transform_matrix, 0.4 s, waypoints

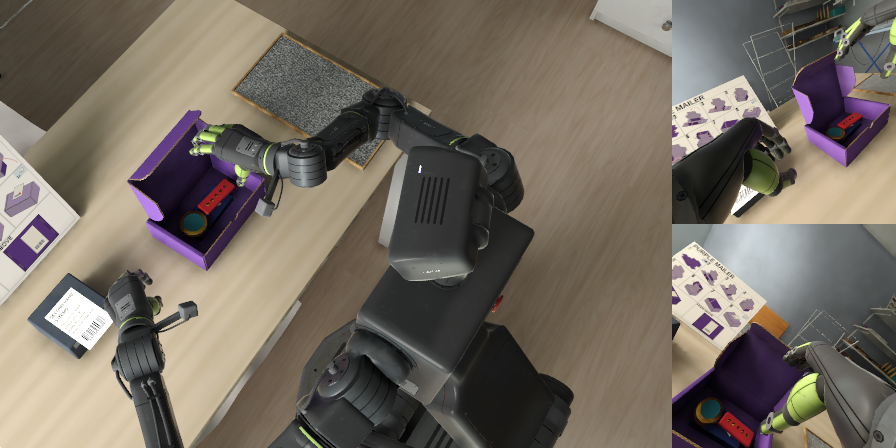R 503 -22 1010, 45 6 -89, 88 10 46, 91, tips 15 -7 125, 21 100 126, 4 99 126, -13 100 121, -28 99 105. L 469 240 951, 11 -40 -91, -92 31 -25, 21, tips 15 -29 124, 22 -65 125, 4 -65 125, -13 -65 122, -27 -68 109. Base. Camera -39 487 2306, 20 -37 -91, -84 -55 4
right matrix: -0.115 0.883 0.455 0.503 0.993 0.098 0.061 -0.022 0.010 0.459 -0.889 1.010; gripper: 0.091; thumb: 0.015 -0.007 0.125; index: 0.021 0.100 0.126; middle: 0.004 0.099 0.126; ring: -0.013 0.100 0.121; little: -0.028 0.099 0.105
left matrix: -0.377 -0.919 0.112 0.469 -0.864 0.306 -0.400 0.240 0.333 -0.247 -0.910 0.951; gripper: 0.021; thumb: 0.015 -0.029 0.124; index: 0.022 -0.065 0.125; middle: 0.004 -0.065 0.125; ring: -0.013 -0.065 0.122; little: -0.027 -0.068 0.109
base: 0.000 0.000 0.000

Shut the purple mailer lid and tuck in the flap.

right matrix: -0.136 0.729 0.671 0.577 0.990 0.080 0.114 -0.008 0.029 0.680 -0.733 1.008; gripper: 0.092; middle: 0.004 0.099 0.125
left matrix: -0.377 -0.919 0.112 0.469 -0.865 0.306 -0.399 0.240 0.332 -0.247 -0.910 0.951; gripper: 0.022; index: 0.021 -0.065 0.125; little: -0.027 -0.067 0.109
